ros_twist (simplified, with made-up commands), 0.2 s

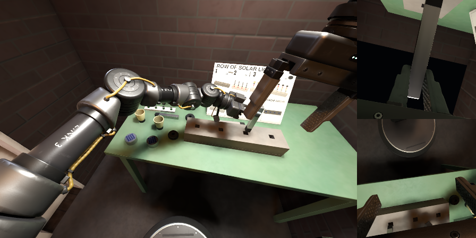R 292 -190 389, -13 22 -97, 9 97 21, 110. L 511 -322 205, -20 -95 -25, 98 -20 -1, 19. Base. Camera 131 -1 552, 70 -1 -71, -2 -100 0

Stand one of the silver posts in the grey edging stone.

right_twist: {linear: {x: 0.000, y: 0.000, z: 0.000}, angular: {x: 0.00, y: 0.00, z: 0.00}}
right_gripper: {position: 0.110}
left_twist: {linear: {x: 0.000, y: -0.001, z: -0.005}, angular: {x: 0.00, y: 0.00, z: 0.00}}
left_gripper: {position: 0.000}
cmd_vel: {linear: {x: 0.000, y: 0.000}, angular: {z: 0.00}}
